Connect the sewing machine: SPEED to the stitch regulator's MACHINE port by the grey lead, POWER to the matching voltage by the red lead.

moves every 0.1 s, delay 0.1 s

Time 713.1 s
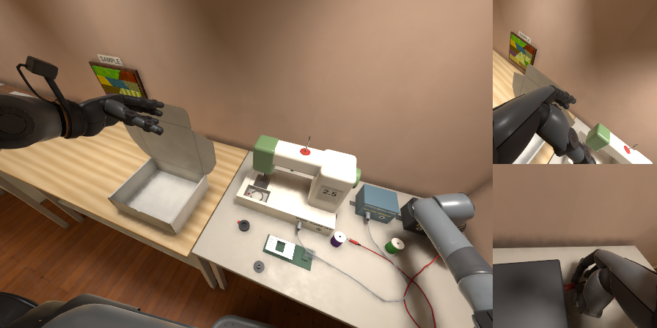C547 R671674317508596528549521416000t512545605i525555610m506545563r486543556e608600251 L452562345585548523534486407096t517513622i529394623m506393625r482393621e380575241

hold
R497498513
R496498513
R497497513
R498496512
R500496509
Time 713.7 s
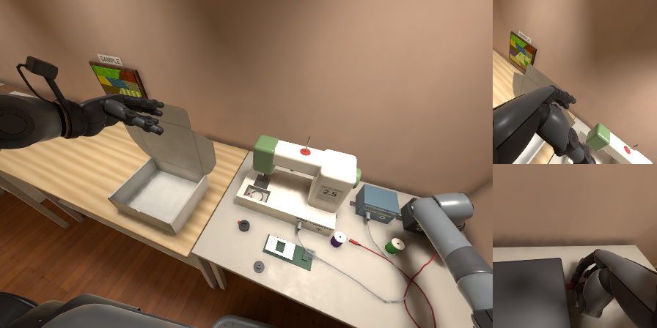C547 R671674317508595529550521416000t512545605i525555611m506545563r486543556e608600251 L452562345585548523534486407096t517513622i529394623m506393625r482393621e380575241

R501496508
R501498508
R501499509 L500501502
R499499510
R498499510 L501501502
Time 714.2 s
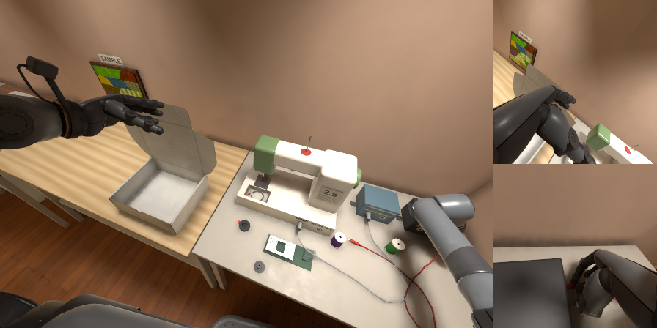C547 R672674317508595529550521416000t512545605i525555610m506545563r486543556e609600251 L452562345585548523534486407096t517513622i529394623m506393625r482393621e380575241

R498498509
R499497509 L501501503
hold
hold
hold
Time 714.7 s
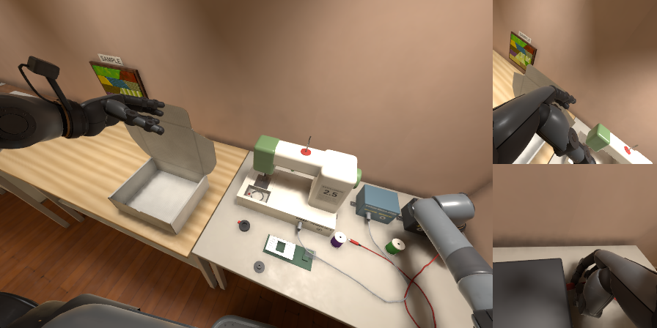C547 R672674317508595529550521416000t512545605i525555610m506545563r486543556e608600251 L452562345585548523534486407096t517513622i529394623m506393625r482393621e380575241

R499497509
hold
R497497511
R496497512
R497496512
R499495511
R501495510
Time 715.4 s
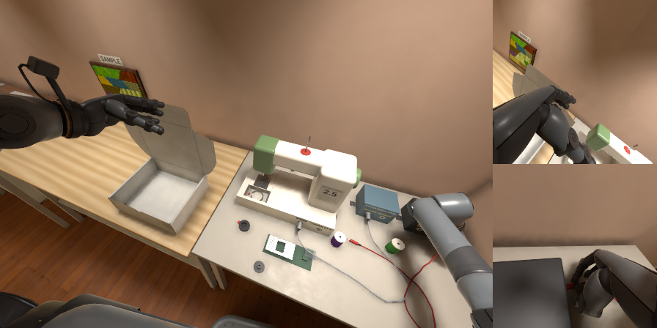C547 R671674317508595529549521416000t512545605i525555611m506545563r486543556e608600251 L452562345585548523534486407096t517513622i529394623m506393625r482393621e379575241

R502495510 L498501502
R502497510
R502499510
R499500511 L501501502
R498499512 L502501503
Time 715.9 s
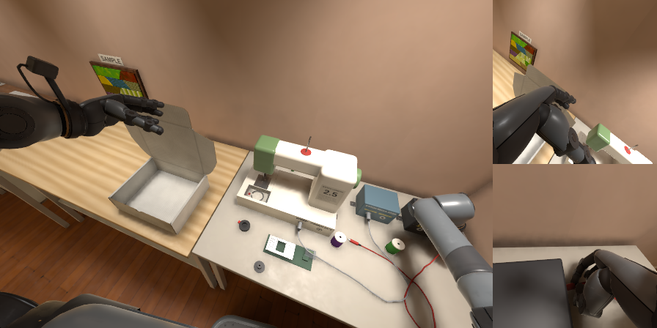C547 R672674317509595529550521416000t512545605i525555610m506545563r486543556e608600252 L452562345585548523534486407096t517513622i529394623m506393625r482393621e380575241

R498498511
R499497511
hold
R499496511 L499501502
hold
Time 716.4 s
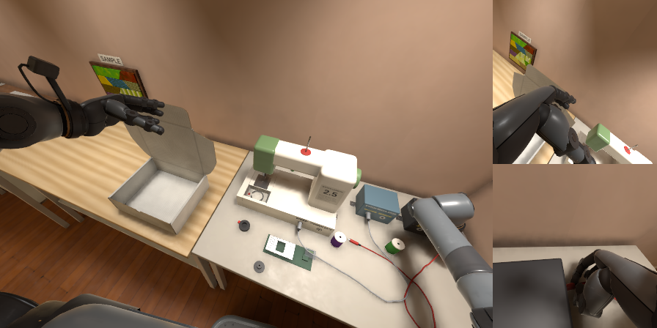C547 R672674317508595529550521416000t512545605i525555611m506545563r486543556e608600252 L452562345585548523534486407096t517513622i529394623m506393625r482393621e380575241

hold
R498497512
R496497513
R497496513
R499495512
R501495511
